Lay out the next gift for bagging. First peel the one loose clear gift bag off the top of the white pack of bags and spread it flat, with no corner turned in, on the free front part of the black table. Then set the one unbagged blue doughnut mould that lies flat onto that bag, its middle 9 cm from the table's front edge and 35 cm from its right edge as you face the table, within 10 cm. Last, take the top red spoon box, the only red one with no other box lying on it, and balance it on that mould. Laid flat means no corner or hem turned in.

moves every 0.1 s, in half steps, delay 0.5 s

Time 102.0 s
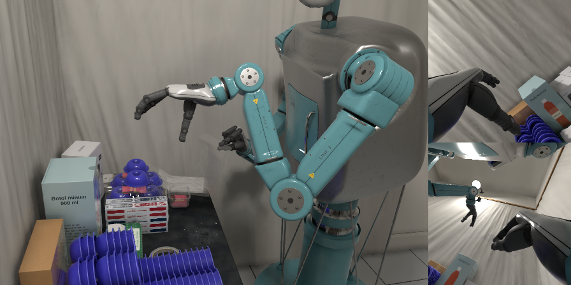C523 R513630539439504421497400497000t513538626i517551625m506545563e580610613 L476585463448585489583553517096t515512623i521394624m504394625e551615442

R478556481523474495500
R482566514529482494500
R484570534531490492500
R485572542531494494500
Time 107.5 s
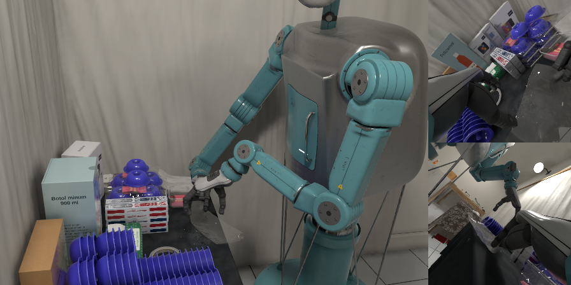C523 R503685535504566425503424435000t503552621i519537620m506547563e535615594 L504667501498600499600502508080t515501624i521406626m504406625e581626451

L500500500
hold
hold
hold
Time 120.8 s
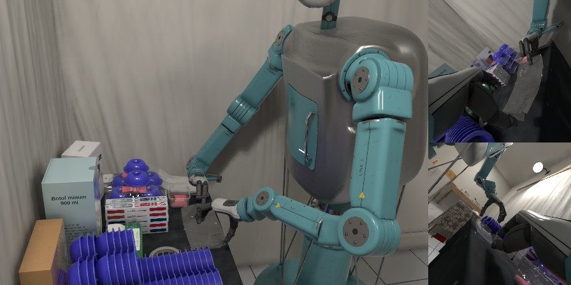C523 R500685536504566425503424435000t515540625i519553626m506545563e533615592 L511673491471594517581534452080t515501624i521406626m504405625e584617413

L480504548
L476510561
L476518559
L482530546
L488540529
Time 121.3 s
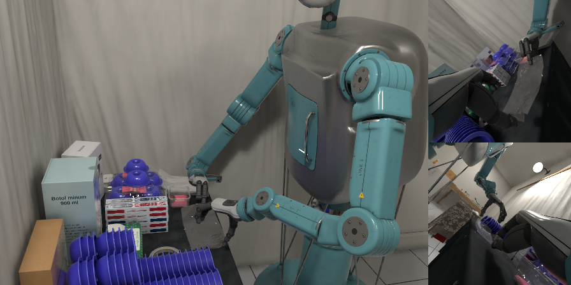C523 R500685536504566425503424435000t515540625i519553626m506545563e533615592 L510673492471594517581534452080t515501624i521406626m504405625e583618415

L497538510
L502528496
L506514483e507498491
L509504473e509494477
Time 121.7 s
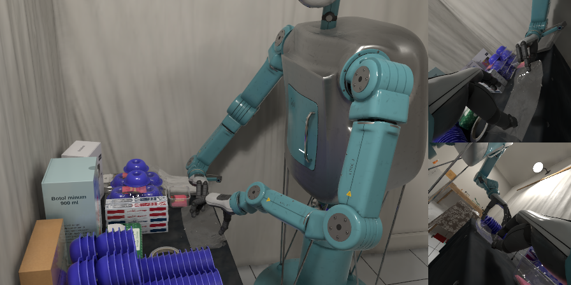C523 R500685536504566425503424435000t515540625i519553626m506545563e533615592 L505677505471594517581534452080t515501624i521406626m504405625e579622427

L512500469e511494473
L514500470e515494474
L512502469e515494476
L511500473e513494479
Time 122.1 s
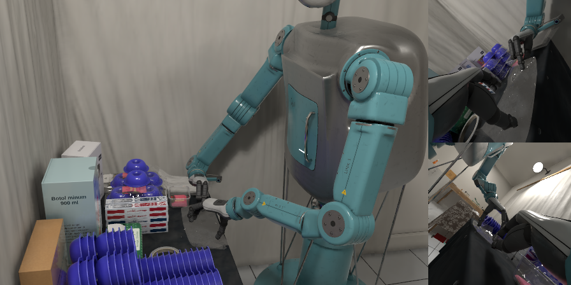C523 R500685536504566425503424435000t515540625i519553626m506545563e533615592 L505683505471594517581534452080t515501624i521406626m504405625e580623430

L506500483e508496487
Le502498496
hold
hold
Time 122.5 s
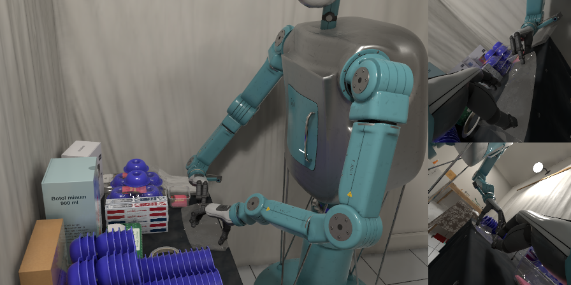C523 R500685536504566425503424435000t515540625i519553626m506545563e533615592 L507683499471594517581534452080t515501624i521406626m504405625e583622424

hold
hold
hold
L504500497
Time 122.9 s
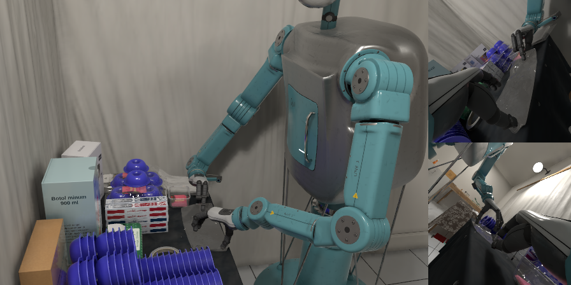C523 R500685536504566425503424435000t515540625i519553626m506545563e533615592 L508683496471594517581534452080t515501624i521406626m504405625e584621422

L509500493
L509502491
L507502489
L506502487
L502502484
L498502484
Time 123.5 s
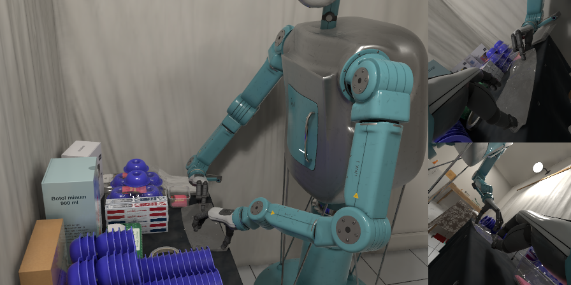C523 R500685536504566425503424435000t515540625i519553626m506545563e533615592 L509683496471594517581534452080t515501624i521406626m504405625e585621422

L498500482
L499500480
L499500480
L498494482t499501501
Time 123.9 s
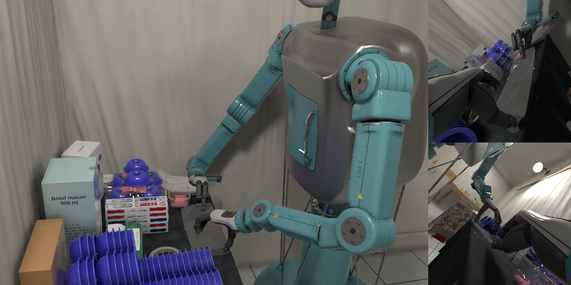C523 R500685536504566425503424435000t515540625i519553626m506545563e533615592 L510684493471594517581534452080t516500624i521406626m504405625e586620420

L500486484
L502470488t499500500e493486473
L501456494t500499500e490484470
L502452502e489486476
